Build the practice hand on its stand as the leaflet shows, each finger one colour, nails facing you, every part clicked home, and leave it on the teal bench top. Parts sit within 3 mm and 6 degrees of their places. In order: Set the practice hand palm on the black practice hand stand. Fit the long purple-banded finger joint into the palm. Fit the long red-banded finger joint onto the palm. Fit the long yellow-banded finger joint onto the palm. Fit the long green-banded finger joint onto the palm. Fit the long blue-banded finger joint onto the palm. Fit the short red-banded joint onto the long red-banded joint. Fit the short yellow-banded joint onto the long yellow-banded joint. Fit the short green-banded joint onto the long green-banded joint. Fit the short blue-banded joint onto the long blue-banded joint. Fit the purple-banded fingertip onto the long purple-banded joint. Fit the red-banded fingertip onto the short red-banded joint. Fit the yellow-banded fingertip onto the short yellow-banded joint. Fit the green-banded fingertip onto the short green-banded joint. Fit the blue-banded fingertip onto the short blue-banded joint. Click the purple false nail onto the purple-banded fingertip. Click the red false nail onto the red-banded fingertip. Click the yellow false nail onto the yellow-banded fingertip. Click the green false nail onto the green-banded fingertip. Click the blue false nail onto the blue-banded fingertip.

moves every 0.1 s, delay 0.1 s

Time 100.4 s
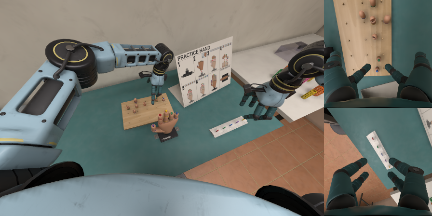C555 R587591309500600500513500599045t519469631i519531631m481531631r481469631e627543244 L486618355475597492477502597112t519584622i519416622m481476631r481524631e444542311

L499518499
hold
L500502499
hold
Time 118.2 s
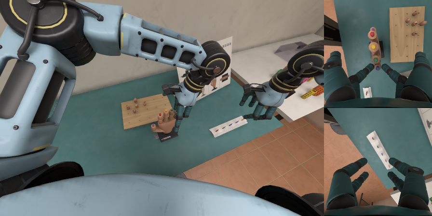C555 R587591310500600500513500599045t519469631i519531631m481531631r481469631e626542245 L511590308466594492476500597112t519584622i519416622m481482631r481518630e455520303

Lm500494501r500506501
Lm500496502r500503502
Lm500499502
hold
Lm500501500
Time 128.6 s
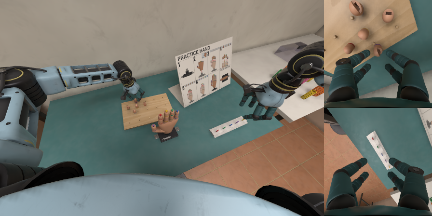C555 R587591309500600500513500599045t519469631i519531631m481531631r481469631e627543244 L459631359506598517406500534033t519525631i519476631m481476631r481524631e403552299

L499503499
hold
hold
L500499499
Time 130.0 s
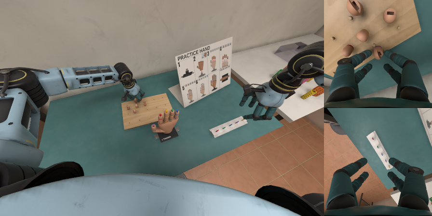C555 R587591309500600500513500599045t519469631i519531631m481531631r481469631e627543244 L459633359506598517406500534025t519520631i519479631m481479631r481521631e403553299

Lt500495500i500505500m500505500r500495500
Lt500495500i500505500r500495500
Lt500499500i500501500m500505500r500495500
Lm500505500r500495500
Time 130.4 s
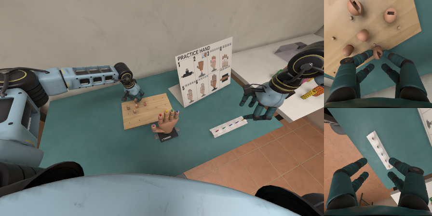C555 R587591309500600500513500599045t519469631i519531631m481531631r481469631e627543244 L459632359506598517406500534017t519516632i519483632m481484631r481515631e403553299

Lr500495500
Lm500505500r500495500
Lm500505500r500495500
Lm500505500r500495500
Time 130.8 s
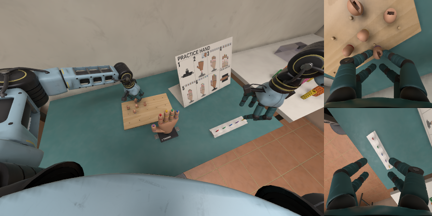C555 R587591309500600500513500599045t519469631i519531631m481531631r481469631e627543244 L459632359506598517406500534018t519517632i519482632m481489631r481510631e403553299

Lm500505500r500495500
Lt500498499i500503499m500501499r500499499
Lt500494498i500508497m500505497r500495497
Lt500493498i500510496m500507496r500493496
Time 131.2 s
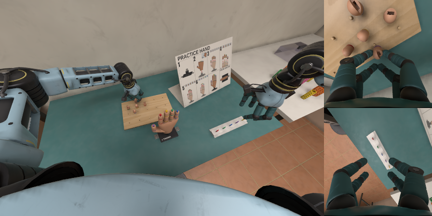C555 R587591309500600500513500599045t519469631i519531631m481531631r481469631e627543244 L459632359506598517406500534018t519516631i519482632m481492631r481507631e403553299

Lt500494498
hold
Li500509497
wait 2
L500490499t500488496i500518493m500515493r500485492
L500482498500501500500t500480490i500531484m500527483r500473482
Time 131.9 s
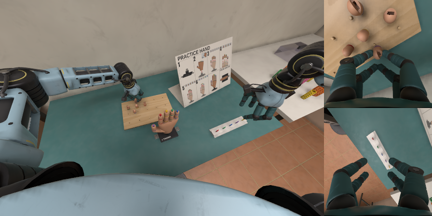C555 R587591309500600500513500599045t519469631i519531631m481531631r481469631e627543244 L459632359506598517406500534016t519515631i519483631m481493630r481506630e403553299

L501478497500506500500t500474486i500538476m500534475r500466474
L503480494500513500500m500533475
L506481490500523500500i500538475
L508481485500531500500t500478488i500536478m500530478r500469477e494492497
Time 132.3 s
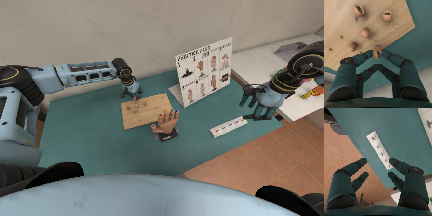C555 R587591309500600500513500599045t519469631i519531631m481531631r481469631e627543244 L459626358507598516409500540013t519513630i519484631m481495630r481505630e402551298

L510481482500536500500t500477488i500537477m500531477r500468476e495491495
L511482480500538500500t500476487i500538475m500533475r500467474
L511484478500538500500
L511485477499538500500
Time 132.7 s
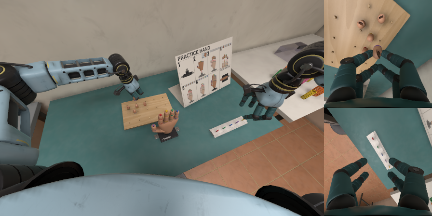C555 R587591309500600500513500599045t519469631i519531631m481531631r481469631e627543244 L463619353513598513432499574013t519513630i519484631m481495630r481505630e400548297

L510486477499539500500
L509488477499539500500
L508488478500539500500
L508489478500539500500
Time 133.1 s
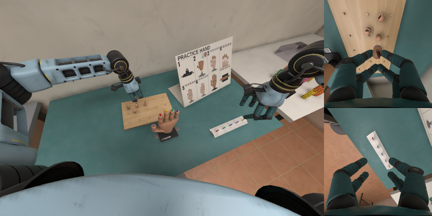C555 R587591309500600500513500599045t519469631i519531631m481531631r481469631e627543244 L467614345517598505474500597013t519513630i519484631m481495630r481505630e398547295

L507489478500539500500
L507490477499539500500e503494502
L505490478499538500500e503494502
L505490478499538500500
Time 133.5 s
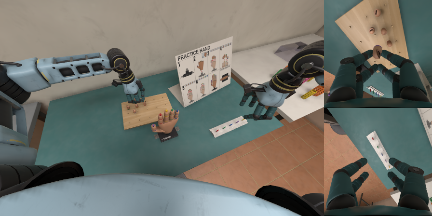C555 R587591310500600500513500599045t519469631i519531631m481531631r481469631e627543244 L470610337517598497522499598013t519513630i519484631m481495630r481505630e398546295

L504490479500539500500
L504490479500539500500
L503491480499539500500
L503490481499539500500
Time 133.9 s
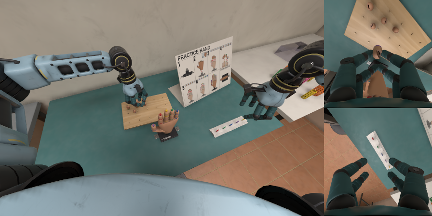C555 R587591310500600500513500599045t519469631i519531631m481531631r481469631e627543244 L472607329514598489565500576013t519513630i519484631m481495630r481505630e399544296

L503490481499539500500
L502490481500538500500
L502490482500538500500
L502490482500538500500e508494505
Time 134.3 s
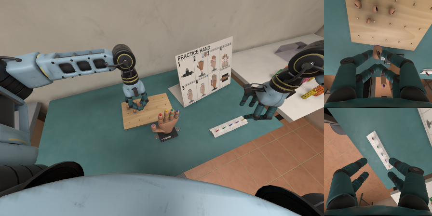C555 R587591310500600500513500599045t519469631i519531631m481531631r481469631e627543244 L473603323507598483593500537013t519513630i519484631m481495630r481505630e401544297

L502491483499539500500e508493505
L502490483499539500500
L502490484500539500500
L502490485500538500500
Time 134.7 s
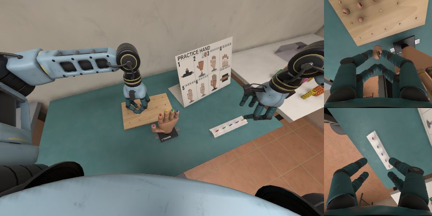C555 R587591310500600500513500599045t519469631i519531631m481531631r481469631e627543244 L474600317498598482600500490013t519513630i519484631m481495630r481505630e403542299

L503490485500538500500
L503490485499538500500
L504489485499539500500
L504489485500539500500
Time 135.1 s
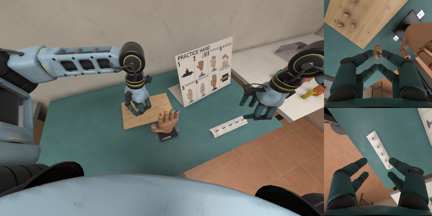C555 R587591310500600500513500599045t519469631i519531631m481531631r481469631e627543244 L475596312490598485584500445013t519513630i519484631m481495630r481505630e406541301

L505489485500539500500e509492504
L506490484500538500500
L507490484500537500500
L507491483500536500500
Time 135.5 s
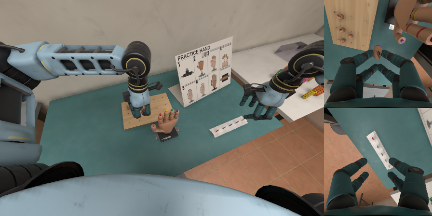C555 R587591310500600500513500599045t519469631i519531631m481531631r481469631e627543244 L477593307484598492548500413013t519513630i519484631m481495630r481505630e409538302

L507493484499532500500
L507496486499527500500t500477488i500539474
L506500488499520500500
L505505490500514500500
